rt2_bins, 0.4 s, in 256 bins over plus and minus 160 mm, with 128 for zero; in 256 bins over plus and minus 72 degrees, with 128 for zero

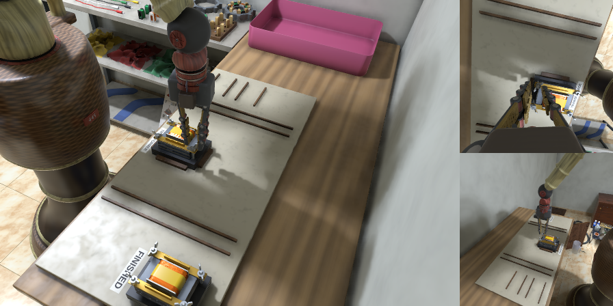R 567 -21 112, 0 0 -100, -97 -24 0, 24. Base. Camera 875 -547 692, -26 64 -72, 91 41 4

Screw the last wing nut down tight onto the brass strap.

0 128 126 128 128 128 205 209 128 128 128
